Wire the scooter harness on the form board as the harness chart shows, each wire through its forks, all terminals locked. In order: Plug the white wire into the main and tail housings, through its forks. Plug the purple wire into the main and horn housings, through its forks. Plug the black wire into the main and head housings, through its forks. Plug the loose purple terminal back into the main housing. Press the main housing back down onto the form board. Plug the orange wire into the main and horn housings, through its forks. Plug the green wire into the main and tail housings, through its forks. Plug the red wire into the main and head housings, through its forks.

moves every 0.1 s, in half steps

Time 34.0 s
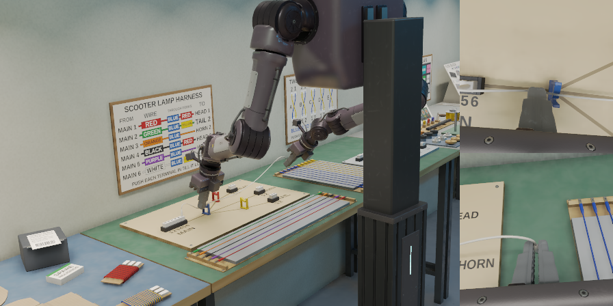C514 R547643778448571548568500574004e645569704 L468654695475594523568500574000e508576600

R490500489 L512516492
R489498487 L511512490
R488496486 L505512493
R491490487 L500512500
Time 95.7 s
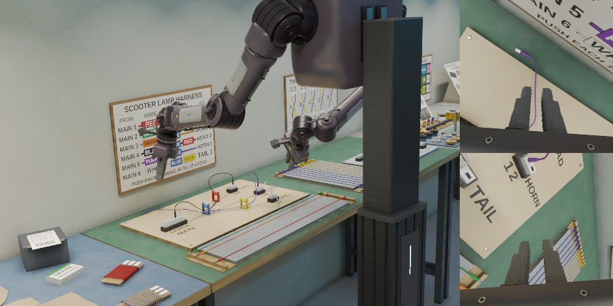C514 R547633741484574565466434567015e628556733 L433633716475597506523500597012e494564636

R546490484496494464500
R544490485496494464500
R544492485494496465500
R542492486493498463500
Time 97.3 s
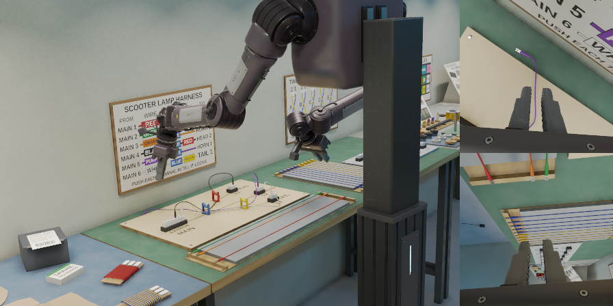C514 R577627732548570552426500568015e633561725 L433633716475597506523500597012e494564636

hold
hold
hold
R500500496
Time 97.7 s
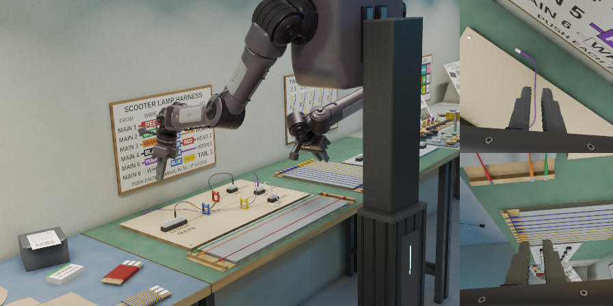C514 R577628732548570552426500568015e633561725 L433633716475597506523500597012e494564636

hold
hold
hold
R500502500 L501502497
R502514499e499518498 L501514497e494510505
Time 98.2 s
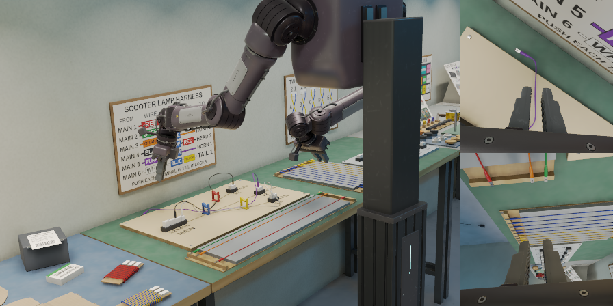C514 R577628732548570552426500568015e633562725 L433634716475597506523500597012e494564636

R501530497e499536498 L502530499e494528505
R501544497e497544499 L501542497e496538506
R500552500e496544497 L501548497e498536510
R500544500e496542497 L502544499e497534508
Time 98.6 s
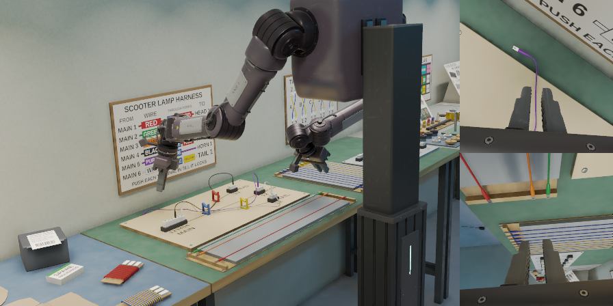C514 R577639732548570552426500568015e633570725 L433644716475597506523500597012e493572637

R501538497e499542498 L502538499e497534508
R501536497e500540500 L501534497e498536505
R501536497e498540501 L503534496e498536505
R502526499e499538503 L501526497e497536504
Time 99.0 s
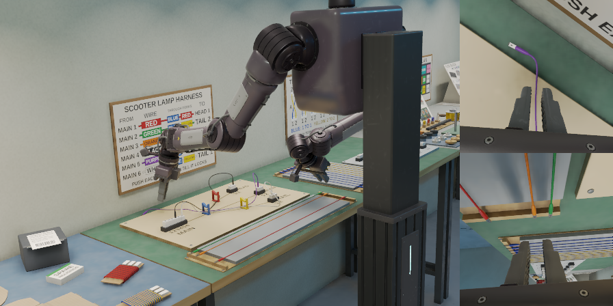C514 R577647732548570552426500568015e632579725 L433652716475597506523500597012e493580637

Re501522502 L501510497e497522504
Le498504505
hold
R501502497
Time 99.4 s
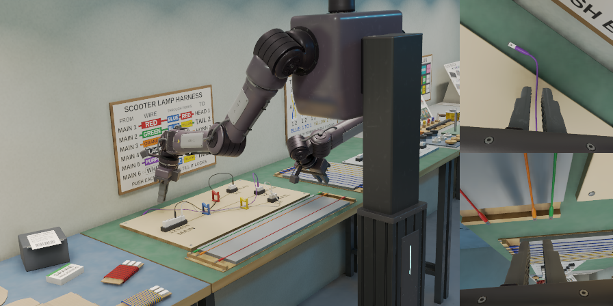C514 R577647732548570552426500568015e633581725 L433653716475597506523500597012e493584636

hold
L500502500
L490514503498496501500
L484526504498492501500
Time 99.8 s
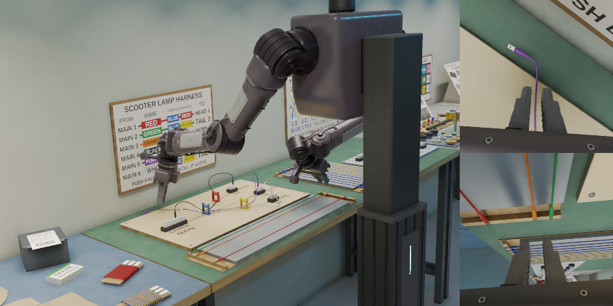C514 R577648732548570552426500568015e633582725 L432654716475597505522500598012e492582638

L487528502500494500500
L497524499
L503516496
L503510496
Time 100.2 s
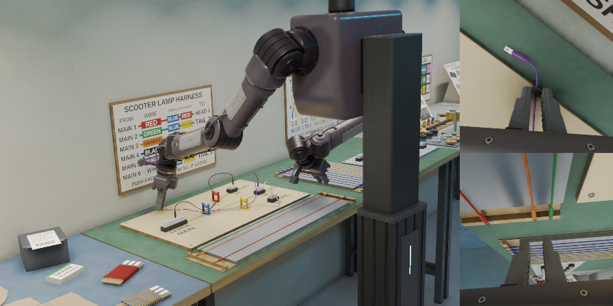C514 R577648732548570552426500568015e633582725 L430660717475597505519500598012e491580641

hold
L501502497
hold
L501502497500500500488
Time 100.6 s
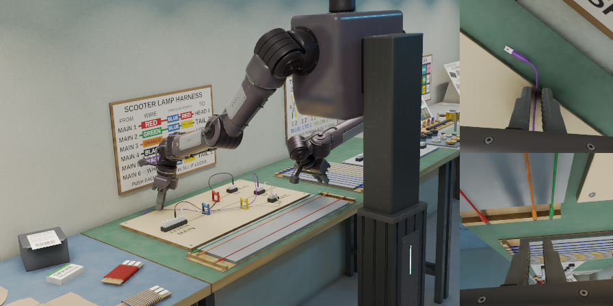C514 R577648732548570552426500568015e633582725 L430660717474597505519500598012e491579642

hold
hold
hold
hold
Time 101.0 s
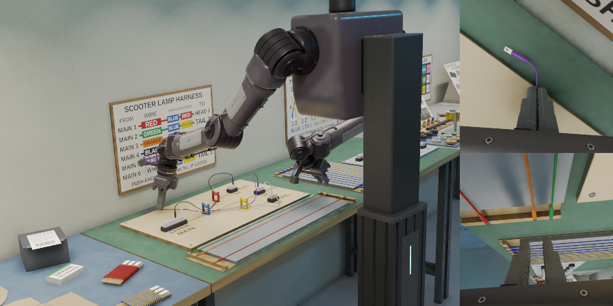C514 R577648732548570552426500568015e633582725 L430660717474597505519500598001e491579642

hold
hold
hold
hold
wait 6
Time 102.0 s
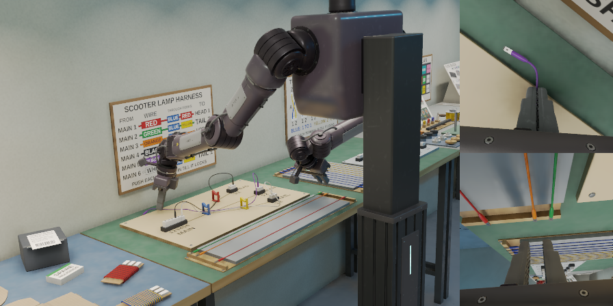C514 R577648732548570552426500568015e633582725 L430660717474597505519500598001e491579642

hold
hold
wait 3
L502492495
L504478494
